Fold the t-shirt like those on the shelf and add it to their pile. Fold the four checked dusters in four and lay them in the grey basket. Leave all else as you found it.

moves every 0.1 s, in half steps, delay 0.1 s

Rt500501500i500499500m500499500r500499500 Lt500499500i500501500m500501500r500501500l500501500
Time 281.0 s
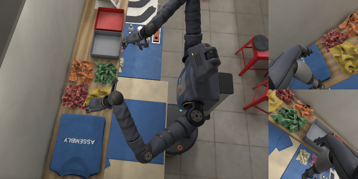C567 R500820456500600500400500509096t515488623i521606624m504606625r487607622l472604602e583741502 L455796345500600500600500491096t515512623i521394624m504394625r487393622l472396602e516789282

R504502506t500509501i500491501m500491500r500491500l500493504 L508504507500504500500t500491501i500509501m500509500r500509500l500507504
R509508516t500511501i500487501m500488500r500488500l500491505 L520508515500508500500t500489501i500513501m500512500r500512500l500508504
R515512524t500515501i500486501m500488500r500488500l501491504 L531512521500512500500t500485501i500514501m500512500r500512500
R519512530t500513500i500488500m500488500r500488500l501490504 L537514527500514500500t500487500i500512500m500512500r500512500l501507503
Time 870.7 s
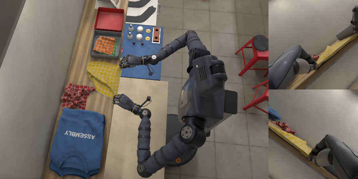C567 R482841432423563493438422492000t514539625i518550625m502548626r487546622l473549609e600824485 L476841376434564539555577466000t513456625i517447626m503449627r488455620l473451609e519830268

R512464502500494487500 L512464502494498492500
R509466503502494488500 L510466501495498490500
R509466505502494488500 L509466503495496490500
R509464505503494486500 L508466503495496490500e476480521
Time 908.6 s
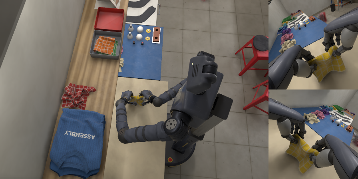C567 R520926409468595500467489594000t517544621i520560625m504558625r488561621l472557609e612874425 L500926408526596507489511401000t517454621i520439625m504440624r488443621l472441609e491842315

R515470518499486497500r500499500 L515466505498492499500
R516472522501482498500 L514468509498488499500
R516472529501480496500r500499500 L514470513500484500500t500489495
R515472530501480496500 L516472514499484502500e475452523
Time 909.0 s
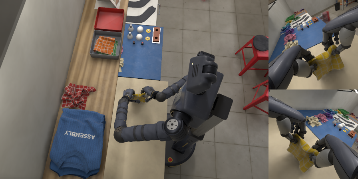C567 R523919413470595496455490589000t517544621i520560625m504558625r488560621l472557609e617872433 L503919410526596508496510401000t517454621i521439625m504441624r488444621l472442609e485833315

R513474530501480498500r500499500 L516474514498486499500e489476509
R511478529501480498500r500499500 L518476515500486500500e505512487
R511478531501478498500 L518476515500484500500e518538472
R512476534501476498500r500499500 L516476516499482502500
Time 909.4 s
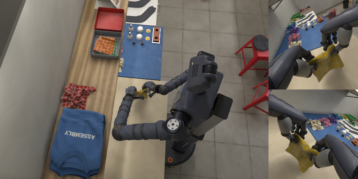C567 R526914419473596492442491581000t517544621i520559625m504558625r488559621l472557609e621868445 L507914413524596511507509401000t517454621i521439625m504441624r488444621l472442609e483829317

R510476533501476498500 L515476518499482502500
R509480530501480498500r500499500e508464558 L513480517499484502500
R508484526501484498500 L512484515500488500500
R506488519501486498500r500499500 L509488511500490500500
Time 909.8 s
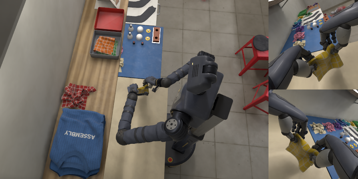C567 R528909426477597489429491570000t517544621i520560625m504558625r488558621l472557609e624861458 L510909417522597513519509402000t517454621i521439625m504441624r488444621l472442609e488838312

R502490511 L505492504
Rr500499500 L502496501
hold
R500502500500500500500r500499500
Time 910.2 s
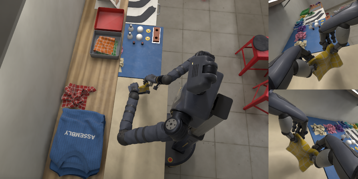C567 R529907428478597488426491566000t517544621i520560625m504558625r488557621l472557609e625858463 L511907418522597514523509403000t517454621i521439625m504441624r488444621l472442609e490841312

hold
R502500501r500499500
hold
Rr500499500
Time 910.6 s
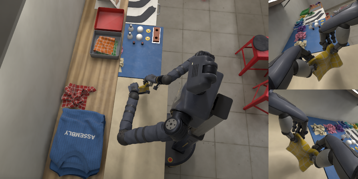C567 R529907428478597487426491566000t517544621i520560625m504558625r488556621l472557609e625858463 L511907418522597514523509403000t517454621i521439625m504441624r488444621l472442609e490841312

hold
Rr500499500
hold
Rr500499500
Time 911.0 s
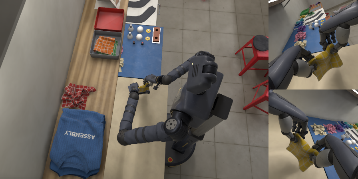C567 R529907428478597488426491566000t517544621i520560625m504558625r488555621l472557609e625858463 L511907418522597514523509403000t517454621i521439625m504441624r488444621l472442609e490841312

hold
Rr500499500
hold
R500492506500496500500r500499500 L501492503500496500500
R501482517500490500500 L501482509500490500500
R500472525500486500500r500499500 L504472514500488500500
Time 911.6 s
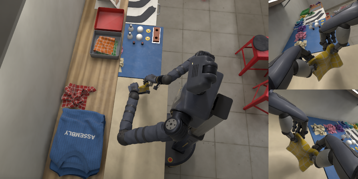C567 R529907428478597487425491565000t517544621i520560625m504558625r488554621l472557609e625857464 L511907418522597514524509403000t517454621i521439625m504441624r488444621l472442609e490841312

R500468530500482500500 L504468518499486502500
R499464534500480500500r500499500 L506464521499484502500
R498462535503478499500 L508462520500482500500
R498458537503478499500r500499500 L507458522500480500500
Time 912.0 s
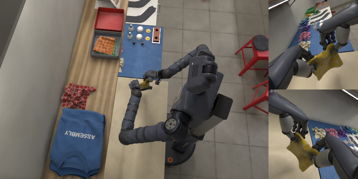C567 R529900434479597485417491556000t517545621i520560625m504558625r488553621l472557609e626849473 L512900422519597516534509406000t517454621i521439625m504441624r488444621l472442609e492844314

R497456539500476500500 L507456523500480500500
R497452541500476500500 L509456524499480502500e504504533
R497452541500476500500r500501500 L510454527499480502500
R495452540500474500500 L510452527500480500500
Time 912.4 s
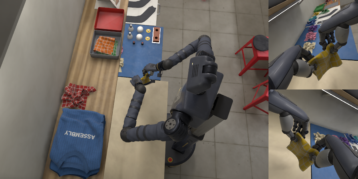C567 R528891442483597482409491540000t517545621i520560625m504558625r488552621l472557609e627835484 L514891428517597519548509413000t517454621i521439625m504441624r488444621l472442609e494846319

R495450539500476500500 L508454526498482499500
R496450537500478500500r500499500 L509454524499482502500
R495450534502478501500 L509452524499482502500
R495452532502480501500m500496498 L507454522500484500500
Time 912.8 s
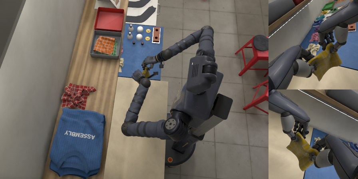C567 R527880450487597479403491523000t517545621i520560625m504558625r488553621l472557609e628820491 L516880434513597521560509421000t517454621i521439625m504441624r488444621l472442609e496847328

R496456530500482500500 L507456522500486500500
R495456528500484500500r500501500 L506456519499486502500e502484543
R495454526500484500500 L504456518499488502500
R494456523502486501500 L504458518500488500500
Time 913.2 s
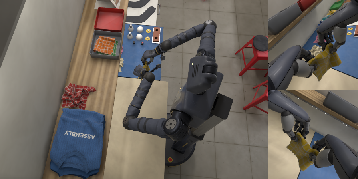C567 R526871456489597478401491509000t517545621i520560625m504558624r488552621l472557609e629810493 L517870438510597522569509428000t517454621i521439625m504441624r488444621l472442609e497845338

R494456523502486501500 L502458518498488499500
R494456523500486500500r500499500 L501456517497490501500
R492456523500488500500 L501456517499490502500
R492456523502488501500 L502458518500490500500e496468537
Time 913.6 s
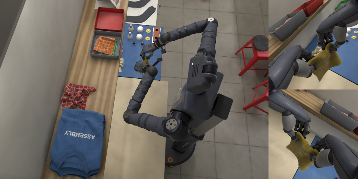C567 R525861461492597478400491498000t518545621i520560625m504558624r488553621l472557609e630805494 L518861443508597522575509434000t517454621i521439625m504441624r488444621l472442609e498841346

R492454523502488501500 L501456517500490500500e484452535
R491456520500488500500r500501500 L499456516500490500500e482446534
R490456518500488500500 L499456515500490500500e485444533
R490456518500490500500 L497456514497492501500e486444529
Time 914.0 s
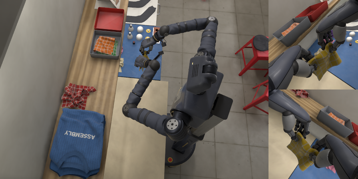C567 R524851466493597478401491489000t518545621i520560625m504558624r488552621l472557609e629803495 L518851447506597523580509441000t517454621i521439625m504441624r488444621l472442609e496832354

R490456518502490501500 L495456513497492501500e487444525
R491458514503490499500r500499500 L496458511500492500500e488442521
R491458514501492498500 L497458509500494500500e488442517
R490460511500494500500 L495460509500494500500e490444516
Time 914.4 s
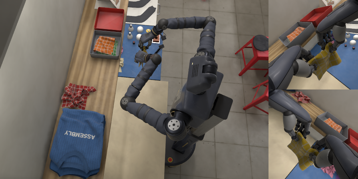C567 R522842470495597478402491481000t518545621i520560625m504558624r488553621l472557609e626804495 L517842450504597522584509446000t517454621i521439625m504441624r488444621l472442609e494820360

R489460509500494500500 L494460506500494500500e490444511
R487458508500494500500r500501500 L492460504500496500500e489440507
R487458506 L490458505500496500500e492440506
R485458506500496500500 L486456504500496500500e494444504
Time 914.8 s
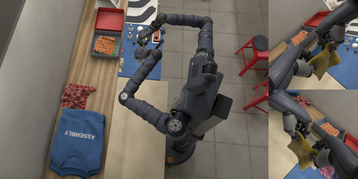C567 R519833472497597477403491476000t518545621i520560625m504558624r488552621l472557609e621805496 L516833452503597523586509449000t517454621i521439625m504441624r488444621l472442609e492807363

R483458507500496500500 L486456504500496500500e494444500
R481460506500496500500r500499500 L484460503500496500500e494442498
R482462504e480500504 L484462503500496500500e495442496
R484468503502498501500e472498503 L487468502e498450495
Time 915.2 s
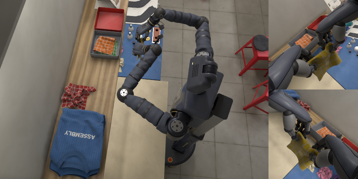C567 R516824473497597477404491474000t518545621i520560625m504558624r488553621l472557609e614806497 L513824453502597523587509452000t517454621i521439625m504441624r488444621l472442609e490794363

R489474502r500501500 L489474501500498500500e501464498
R493484502500498500500 L494484500e501478498
hold
Rr500499500
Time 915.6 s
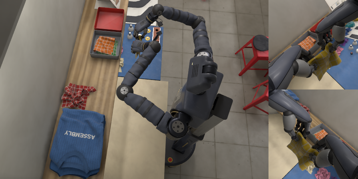C567 R513818474497597477404491472000t518545621i520560625m504558624r488553621l472557609e609806498 L511818454502597523588509454000t517454621i521439625m504441624r488444621l472442609e490786362

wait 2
Rr500501500
hold
R500496500 L501496498
R500486500r500499500e500484500 L501486498e498488499
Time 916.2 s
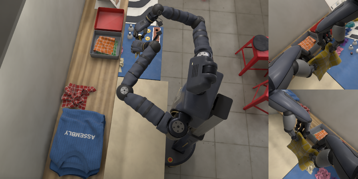C567 R513818474497597477404491472000t518545621i520560625m504558624r488553621l472557609e609806498 L511818454502597523588509454000t517454621i521439625m504441624r488444621l472442609e490786362

R500470500e500468500 L501470498e498470499
R502458501e500458500 L501458498e500458500
R503456499r500501500e500458500 L501456496e500458500
R500462500e500460500 L501462498e498462499
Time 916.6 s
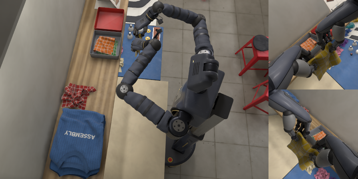C567 R513812474497597477404491472000t518545621i520560625m504558624r488552621l472557609e609800498 L511812454502597523588509454000t517454621i521439625m504441624r488444621l472442609e490780362

R500476500e500472500 L498478499e500476500
Rr500499500 L498494499e500492500
hold
hold
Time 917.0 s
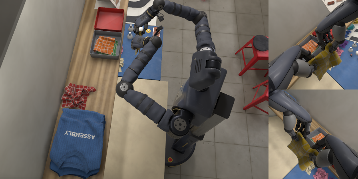C567 R513807474497597477404491472000t518545621i520560625m504558624r488553621l472557609e609794498 L511807454502597523588509454000t517454621i521439625m504441624r488444621l472442609e490775362

Rr500501500
hold
hold
Rr500499500
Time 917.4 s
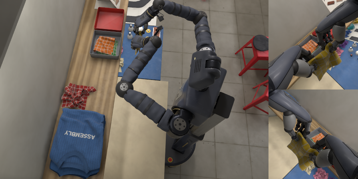C567 R513807474497597477404491472000t518545621i520560625m504558624r488553621l472557609e609794498 L511807454502597523588509454000t517454621i521439625m504441624r488444621l472442609e490775362

hold
B502500500
Rr500501500 B510500500
B523500500
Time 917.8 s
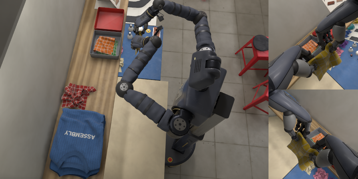C567 R513806474497597477404491472000t518545621i520560625m504558624r488552621l472557609e609794498 L510806454502597523588509454000t517454621i521439625m504441624r488444621l472442609e490775363

B531500499
Rr500499500 B529500499
B516500499
hold
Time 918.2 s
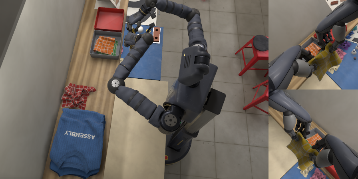C567 R500807480498597477404491472000t518545621i520560625m504558624r488553621l472557609e599794503 L497807460502597522588509454000t517454621i521439625m504441624r488444621l472442609e480775367

Rr500501500
hold
R525492488
Rr500499500 L506498494500500500500
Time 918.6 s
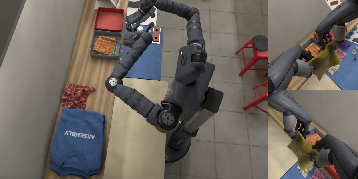C567 R503806479497597477404491472000t518545621i520560625m504558624r488553621l472557609e600794503 L500806459502597523588509453000t517454621i521439625m504441624r488444621l472442609e479774368

L482506504
hold
Rr500501500
hold
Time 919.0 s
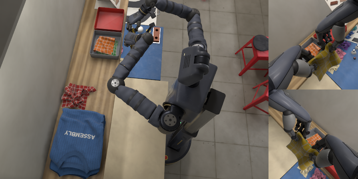C567 R501807480498597477404491472000t518545621i520560625m504558624r488552621l472557609e598794503 L498807459502597522588509454000t517454621i521439625m504441624r488444621l472442609e479775368

L515494493
R513494492r500499500
hold
hold
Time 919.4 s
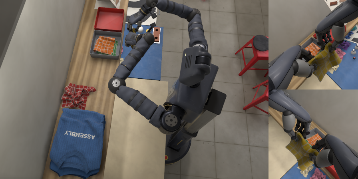C567 R503806478497597478404491472000t518545621i520560625m504558624r488553621l472557609e598794503 L501806458502597523588509454000t517454621i521439625m504441624r488444621l472442609e479775368

Rr500501500
hold
hold
Rr500499500
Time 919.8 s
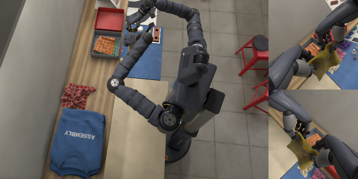C567 R501807479498597477404491472000t518545621i520560625m504558624r488553621l472557609e598794503 L499807459502597522588509454000t517454621i521439625m504441624r488444621l472442609e479775368

hold
hold
Rr500501500 L496500501
hold
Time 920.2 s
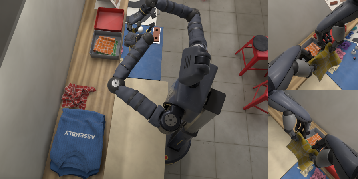C567 R502807479497597477404491472000t518545621i520560625m504558624r488552621l472557609e598794503 L500807459502597522588509454000t517454621i521439625m504441624r488444621l472442609e479775368

hold
Rr500499500
hold
hold
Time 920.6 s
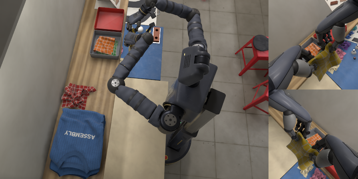C567 R502807479497597477404491472000t518545621i520560625m504558624r488553621l472557609e598794503 L500806459502597522588509454000t517454621i521439625m504441624r488444621l472442609e479775368

Rr500501500
hold
hold
Rr500499500
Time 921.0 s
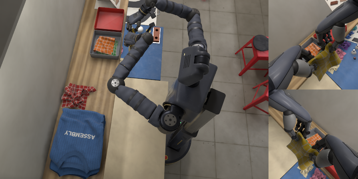C567 R502807479497597477404491472000t518545621i520560625m504558624r488553621l472557609e598794503 L499807459502597522588509454000t517454621i521439625m504441624r488444621l472442609e479775368

hold
hold
Rr500501500
hold
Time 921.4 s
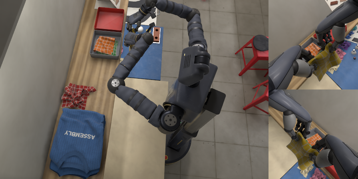C567 R502807479497597477404491472000t518545621i520560625m504558624r488552621l472557609e598794503 L500806459502597522588509454000t517454621i521439625m504441624r488444621l472442609e479775368

R496500501 L496500499
R482500502r500499500 L483504501e495484490
R469502504 L468506502e493474485
R456506504 L455506502e490474480
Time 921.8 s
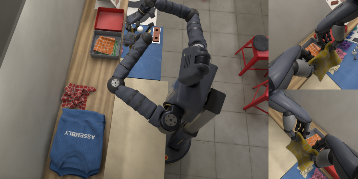C567 R500807479497597477404491472000t518545621i520560625m504558624r488553621l472557609e596795503 L497807459502597522588509454000t517454621i521439625m504441624r488444621l472442609e479773367

R448510503r500501500 L448508503e490478480
R443508506 L442508503e490486480
R443508506 L441508505
R445510507502500501500r500499500 L444508504
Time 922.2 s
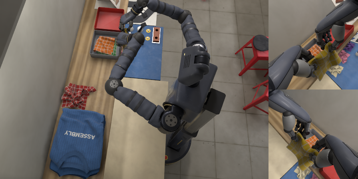C567 R488809481498597477404491472000t518545621i520560625m504558624r488553621l472557609e585797502 L486809461502597522588509454000t517454621i521439625m504441624r488444621l472442609e477769363

R447508505 L446510505
R452510505 L450510504
R458510505r500501500 L457510502
R465510503 L463510502
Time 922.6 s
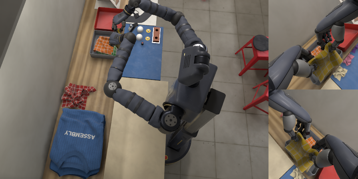C567 R477811482498597478404491472000t518545621i520560625m504558624r488552621l472557609e574798500 L475811462502597522588509454000t517454621i521439625m504441624r488444621l472442609e475772361

R472512503 L470512502
R473512504501500498500r500499500 L472514501500500500500
R476512502 L474514502
R476514502503500499500 L474514502499500497500
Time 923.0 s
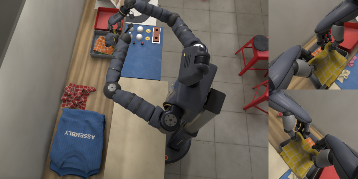C567 R470814483499597478404492472000t518545621i520560625m504558624r488553621l472557609e567799497 L468814463502597522588508453000t517454621i521439625m504441624r488444621l472442609e474774360

R478516503r500501500 L477516500
R480516504501502498500 L478516501
R480516502501500498500 L480516502499500497500e500504500
R480516502501500498500r500499500 L480516502
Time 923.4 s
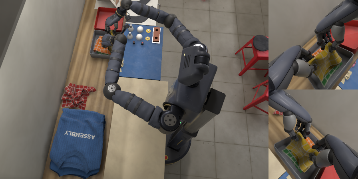C567 R465817483500598478404494472000t518545621i520560625m504558624r488553621l472557609e562799495 L463817463504598522588507453000t517454621i521439625m504441624r488444621l472442609e474776360

R480516502501500498500 L480516502
R480516502503500499500 L481518500499500497500
R480516502503500497500r500501500 L479518499
R482518502 L480518502499500497500
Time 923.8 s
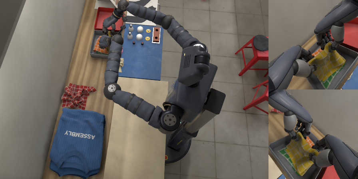C567 R461821484502598479404495472000t518545621i520560625m504558624r488552621l472557609e558799493 L459821464506598521588504453000t517454621i521439625m504441624r488444621l472442609e474778361

R482520502501500498500 L480520502499500497500
R482520502501500496500r500499500 L483520501499500497500
R484518503501500496500 L485518501497500497500
R487518502501500496500 L485518499
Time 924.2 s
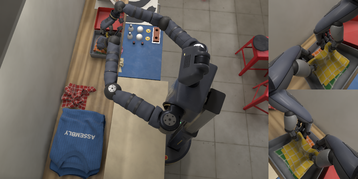C567 R457825484504598480404498471000t518545621i520560625m504558624r488553621l472557609e553799490 L455826464508598519588502453000t517454621i521439625m504441624r488444621l472442609e474781361

R489516502r500501500 L487518500499498497500
R491516501501502496500 L490516499499500497500
R493516502 L494514500499500497500
R493514502503500497500r500499500 L494516500499500497500
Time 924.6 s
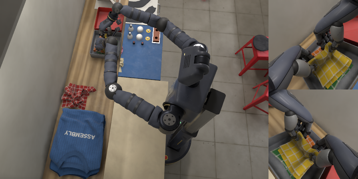C567 R455830484507598480404501472000t518545621i520560625m504558624r488553621l472557609e549800488 L452829464510598518588499453000t517454621i521439625m504441624r488444621l472442609e475783363

R496514501i500489497 L494516500499500497500
R496510501501500498500 L494512498499500497500
R497508501r500501500 L496508499499500497500
R498504499501500498500t500512495i500489496m500496498r500501500
